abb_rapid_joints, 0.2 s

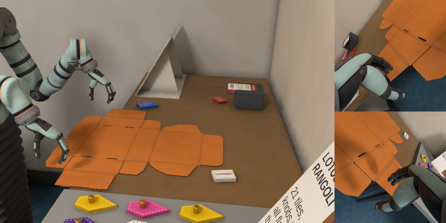R joints 24 16 -2 127 64 -138 68, 450 -222 56, -10 0 -100, 100 1 -10, 53, tips 12 6 105, 18 72 105, 4 71 105. L joints 24 14 0 127 64 -139 67, 449 228 56, -10 0 -99, -99 0 10, 53, tips 13 -6 105, 18 -72 105, 4 -72 105. Torso joints 194. Base. Camera 877 -1056 556, -12 92 -38, 99 14 2
T_ROB_R: MoveAbsJ [24.3,15.6,-1.6,127.1,63.9,-137.8,68.3], vmax, fine, tool0;
T_ROB_R: g_MoveTo 52.8;
T_ROB_R: Set_thumb [12.3,6.3,104.8];
T_ROB_R: Set_index [17.9,72.1,105.3];
T_ROB_R: Set_middle [3.8,71.4,105.3];
T_ROB_L: MoveAbsJ [24.2,14.4,-0.1,127.0,63.8,-139.0,67.3], vmax, fine, tool0;
T_ROB_L: g_MoveTo 52.9;
T_ROB_L: Set_thumb [12.9,-6.4,104.9];
T_ROB_L: Set_index [17.7,-71.6,105.1];
T_ROB_L: Set_middle [3.5,-72.1,105.1];
Set_torso [194.4];
Set_base [0.0,0.0,0.0];

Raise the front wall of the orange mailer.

T_ROB_R: MoveAbsJ [24.2,15.6,-1.6,127.2,63.9,-137.8,68.4], vmax, fine, tool0;
T_ROB_R: g_MoveTo 53.0;
T_ROB_R: Set_thumb [12.4,6.3,104.8];
T_ROB_R: Set_index [17.9,72.3,105.3];
T_ROB_L: MoveAbsJ [24.2,14.4,-0.1,127.0,63.9,-139.0,67.4], vmax, fine, tool0;
T_ROB_L: g_MoveTo 53.1;
T_ROB_L: Set_thumb [13.0,-6.3,104.9];
T_ROB_L: Set_index [17.7,-71.8,105.1];
T_ROB_L: Set_middle [3.6,-72.3,105.1];
Set_base [-1.4,0.4,0.0];
